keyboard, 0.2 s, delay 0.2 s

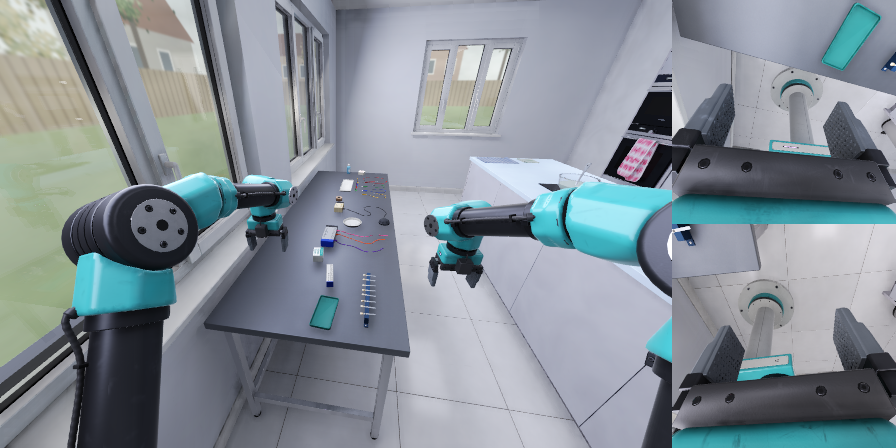R 317 449 497, 0 100 0, 100 0 -6, 94. L -218 433 641, 0 100 0, 100 0 -6, 94. Camera 1528, 0 48 88, 100 0 0

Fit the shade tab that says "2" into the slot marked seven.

L> d8 f10 w7 x29
